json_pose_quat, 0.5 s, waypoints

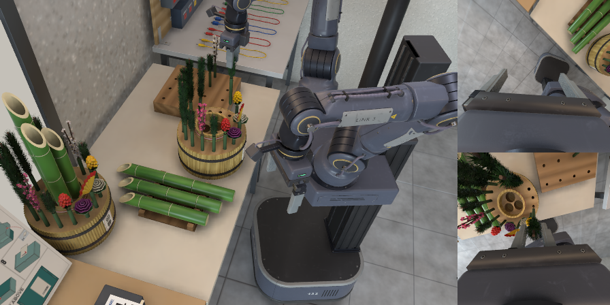R 371 -156 373, 3 -2 -100, -50 -87 0, 30. L 296 404 433, 3 1 -100, 26 -97 0, 110. Base. Camera 465 936 1142, -6 -67 -74, -100 5 3
{"right": {"position": [0.371, -0.156, 0.373], "rotation": [0.006, 0.966, -0.257, 0.015], "gripper": 0.030}, "left": {"position": [0.296, 0.404, 0.433], "rotation": [0.002, -0.991, -0.130, -0.016], "gripper": 0.110}, "base": [0.000, 0.000, 0.000]}

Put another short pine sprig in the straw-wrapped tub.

{"right": {"position": [0.371, -0.156, 0.326], "gripper": 0.027}, "left": {"position": [0.296, 0.403, 0.433]}}
